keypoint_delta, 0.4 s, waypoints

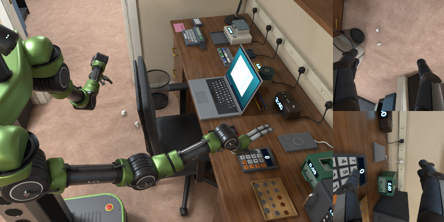R 375 974 782, 88 27 38, 24 -96 11, 126, tips 0 -75 146, 12 74 147, -12 74 147. L -474 1204 1443, 3 96 27, -78 19 -60, 126, tips 0 75 146, 12 -74 147, -12 -74 147. Camera 1850, -2 71 71, 100 3 0

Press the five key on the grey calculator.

R499531502501499500500499500m500500500 L500500500500501500500500500t500500500
